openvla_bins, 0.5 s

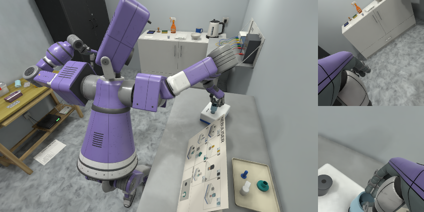R 357 -14 993, 6 75 66, 82 33 -47, 15, tips 15 33 123, 23 63 124, 6 63 124, -10 40 66. L -451 -300 1143, 4 75 66, -29 64 -71, 96, tips 15 12 123, 21 -106 124, 4 -106 125, -13 -107 122. Base. Camera 814, -4 -75 -66

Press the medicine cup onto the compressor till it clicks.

128 112 115 128 128 128 81 127 121 129 128 132 129 128 133 128 128 128 128 128 128 128 128 128 128 255 128 128 128 128 128 128 128 128 128 128 128 128 128 128 128
